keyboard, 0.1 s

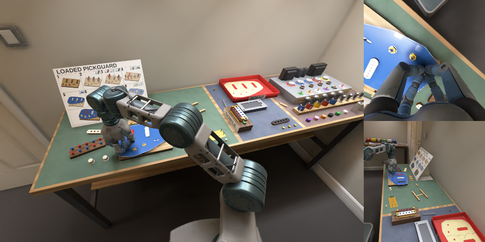R -262 569 425, 0 100 0, -99 0 -13, 8, tips 0 -13 157, 14 0 157, 0 14 157, -15 0 157. Base. Head -3 44. Camera 612, 0 69 72, 100 0 0

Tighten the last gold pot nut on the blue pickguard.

> e13 x8
